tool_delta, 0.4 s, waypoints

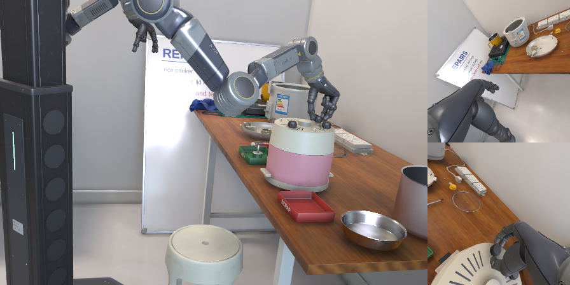R 360 247 1259, -1 100 0, 91 1 42, 29, tips 15 25 124, 24 70 125, 6 69 126, -10 41 58, -22 40 52. L -265 112 1634, 0 100 0, -55 0 -83, 96, tips 15 12 123, 23 -106 124, 6 -106 125, -10 -40 66, -21 -39 60. Base. Camera 460, 2 28 96, 100 -9 0

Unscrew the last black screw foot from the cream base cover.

R502501500500500601502t500500500i500500500m500501500r500499506l500499505 L500500501500500500500t500500500i500500500m500500500r500501500l500500500 B500500500
